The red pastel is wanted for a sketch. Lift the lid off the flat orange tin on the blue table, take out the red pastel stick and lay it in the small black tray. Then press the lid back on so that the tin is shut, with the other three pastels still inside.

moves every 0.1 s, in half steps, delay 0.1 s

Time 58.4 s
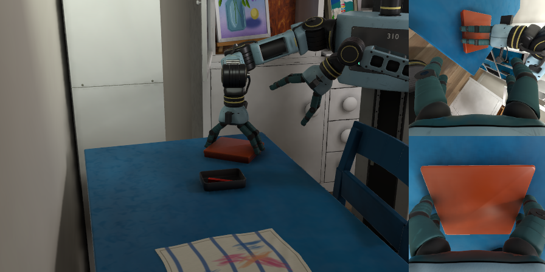C519 R519637620500600500591500459112t518423624i519581622m481581622r481423624e527585696 L560601614435570529435429528112t519566631i519434631m481434631r481566631e668579579

R491502496502516500500m500481509
R480502491500528500500m500480509
R472500489500540500500
R464500487500546500500
R462500487500550502500
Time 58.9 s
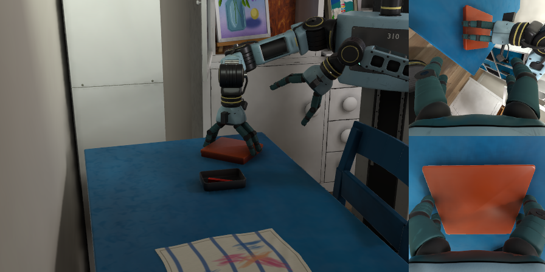C519 R517637618500600500586500448112t518424624i519581622m481581622r481424625e528585694 L560601614435570529435429528112t519566631i519434631m481434631r481566631e668579579

R463500485500550502500
R462500487500550502500
R462500487500550500500m500479509r500517507
R462500487500550500500
R463500485500552502500
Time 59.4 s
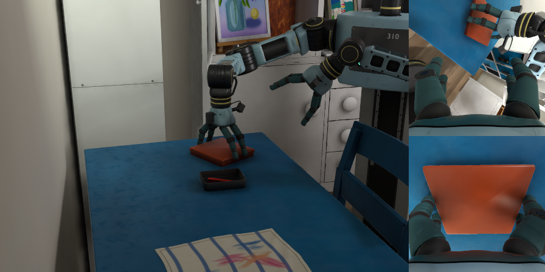C519 R509637616500600500564500423112t518424624i519581622m481581622r481424625e529585689 L560601614435570529435429528112t519566631i519434631m481434631r481566631e668579579

R463500485500552502500
R462502487500550502500
R464502487500548502500
R470502489500542502500t500511505m500478510
R475502492500532502500
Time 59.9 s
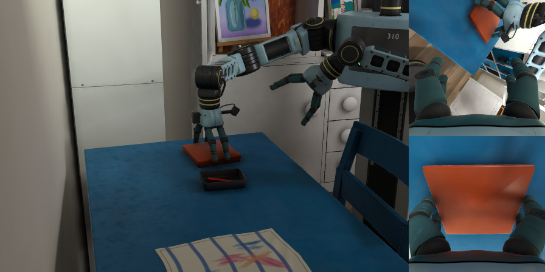C519 R500637613500600500532500405112t518424624i519581622m481581622r481424625e531583683 L560600614435570529435429528112t519566631i519434631m481434631r481566631e668579579

R487502495502520500500
hold
hold
R500502502
R500502502500502502500m500477510r500516507
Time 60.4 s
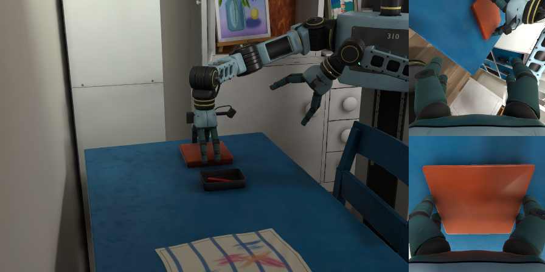C519 R498637612500600500521500402112t518424624i519581622m481581622r481424625e531583680 L560601614435570529435429528112t519566631i519434631m481434631r481566631e668579579

hold
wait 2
Rt500509505i500486507m500481509r500514506
Rt500504502i500494503m500492504r500505503
Rt500500499i500501499m500501499r500499499
Rt500497498i500503498m500503498r500497498
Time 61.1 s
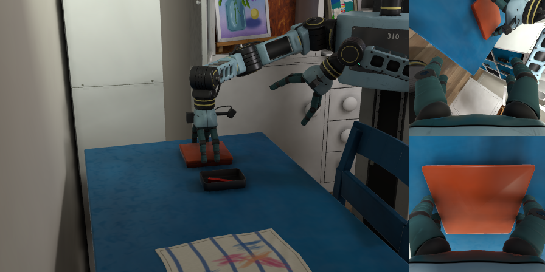C519 R498637612500600500521500402112t518423624i519581622m481581622r481423624e531583681 L560601614435570529435429528112t519566631i519434631m481434631r481566631e668579579

Rt500495497i500505497m500505497r500496497
Rt500486492i500511492m500511492r500486490
Ri500510493m500510493r500488492
Rt500493495i500506496m500506496
Rt500497497i500505496m500505496r500494495
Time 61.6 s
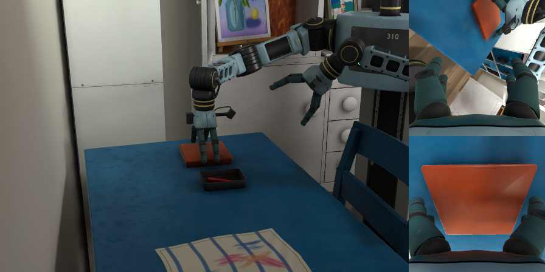C519 R497637612500600500520500402112t518409616i519590616m481590616r481412617e531583681 L560601614435570529435429528112t519566631i519434631m481434631r481566631e668579579

R502480500t500497497i500504497m500503497r500495496
R504456501i500503498
R509428506498498501500
R515408514495494505500
R528398529487484509500
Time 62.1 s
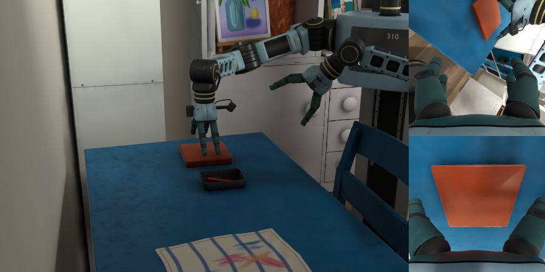C519 R498628612499600499521499402112t518408614i519595613m481591615r481407614e530580683 L560601614435570529435429528112t519566631i519434631m481434631r481566631e668579579

R539396544482476514500
R542410549480474514500
R539428544483478512500
R528454529490484508500
R519476517
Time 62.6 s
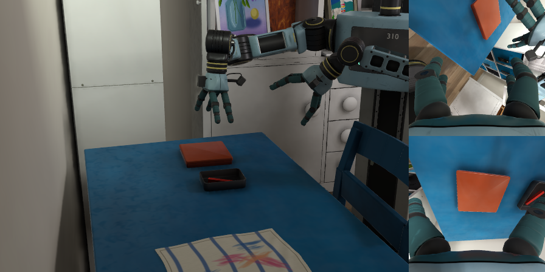C519 R504612619490599487535491407112t518408614i519595613m481591615r481407614e526578697 L560600614435570529435429528112t519566631i519434631m481434631r481566631e668579579

hold
hold
hold
hold
R502498500
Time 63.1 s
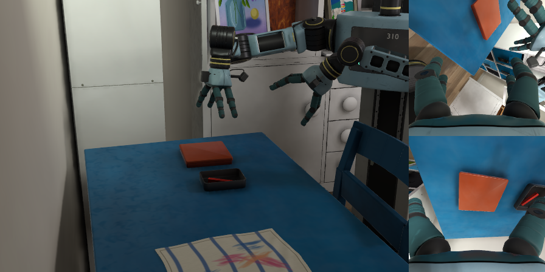C519 R505611620490599486537491408112t518408614i519595613m481591615r481407614e525577700 L560601614435570529435429528112t519566631i519434631m481434631r481566631e668579579

hold
hold
hold
hold
hold
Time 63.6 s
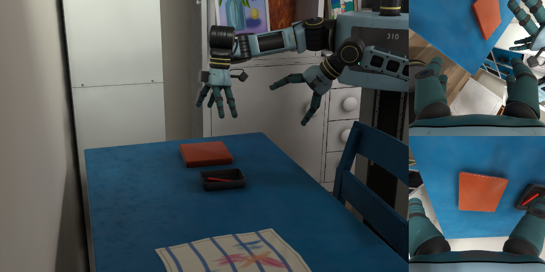C519 R505611620490599486537491408112t518408614i519595613m481591615r481407614e525577700 L560601614435570529435429528112t519566631i519434631m481434631r481566631e668579579

done
